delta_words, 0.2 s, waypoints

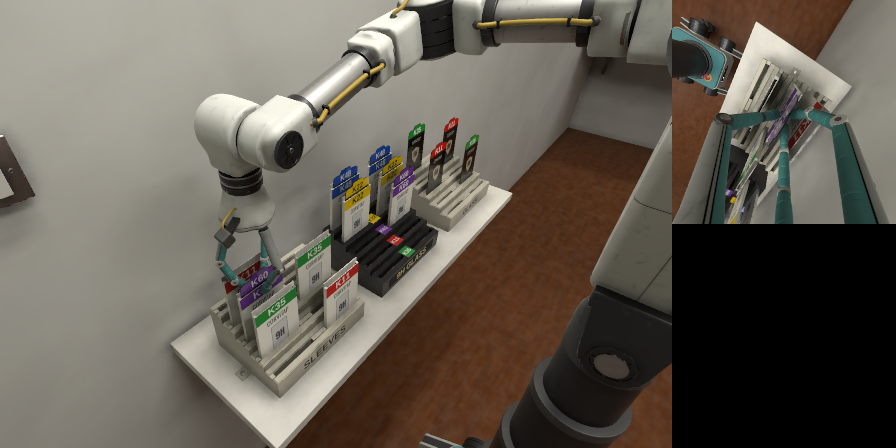R -133 511 499, 0 100 1, -77 0 64, 14, tips 0 -13 199, 11 7 200, -11 7 199. Base. Camera 698, 0 60 80, 100 0 0

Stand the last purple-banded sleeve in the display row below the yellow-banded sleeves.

R down 2 tipaway 0 close 8t500504500i495497500m504498500 B500500500
